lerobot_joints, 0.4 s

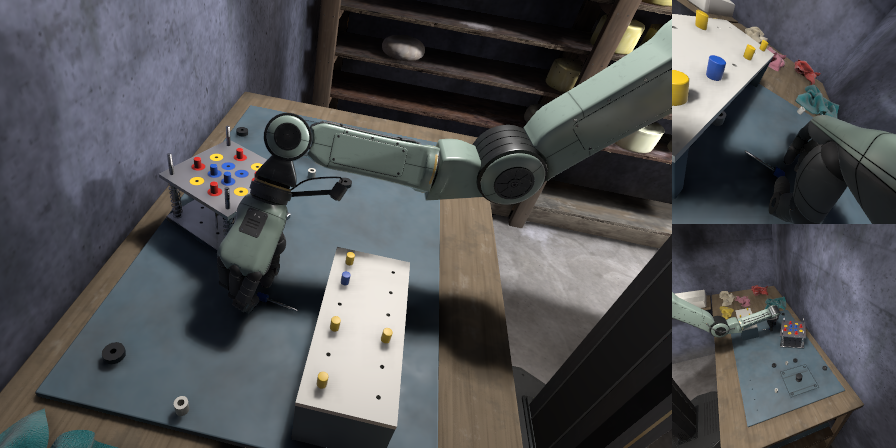R joints -7 35 61 35 -83 -70, 688 200 903, -1 0 -100, 22 97 0, 11, tips 22 35 129, 23 78 131, 8 53 90, -14 49 80. Torso joints 732. Base. Camera 547 664 1493, 5 -75 -66, -98 -17 12
{"j1.pos": -7.2, "j2.pos": 34.7, "j3.pos": 61.3, "j4.pos": 34.9, "j5.pos": -83.3, "j6.pos": -70.1, "grip.pos": 10, "thumb_x.pos": 21.8, "thumb_y.pos": 35.1, "thumb_z.pos": 128.9, "index_x.pos": 23.1, "index_y.pos": 78.1, "index_z.pos": 131.0, "middle_x.pos": 8.3, "middle_y.pos": 52.5, "middle_z.pos": 89.7, "ring_x.pos": -13.7, "ring_y.pos": 48.5, "ring_z.pos": 79.7, "t1.pos": 732.4, "forward.pos": 0.0, "left.pos": 0.0, "turn_left.pos": 0.0}

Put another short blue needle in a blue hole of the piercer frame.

{"j1.pos": -7.1, "j2.pos": 34.6, "j3.pos": 59.3, "j4.pos": 35.0, "j5.pos": -81.5, "j6.pos": -71.3, "grip.pos": 9, "thumb_x.pos": 21.8, "thumb_y.pos": 34.4, "thumb_z.pos": 128.9, "index_x.pos": 22.8, "index_y.pos": 78.2, "index_z.pos": 130.9, "middle_x.pos": 8.3, "middle_y.pos": 52.5, "middle_z.pos": 89.8, "ring_x.pos": -13.7, "ring_y.pos": 48.5, "ring_z.pos": 79.8, "t1.pos": 732.4, "forward.pos": 0.0, "left.pos": 0.0, "turn_left.pos": 0.0}
